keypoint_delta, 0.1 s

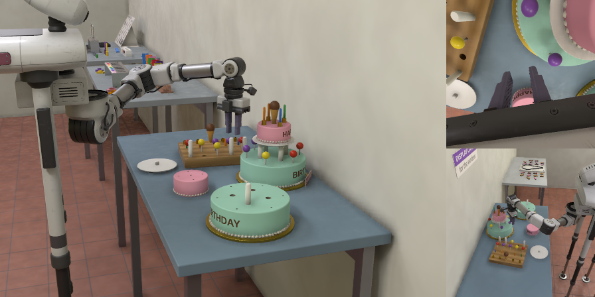R 35 541 1897, -1 100 -1, 77 0 -63, 28. Base. Camera 709, 0 30 95, 100 0 0

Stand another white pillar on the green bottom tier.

R498505559497500503504500498 B500500500
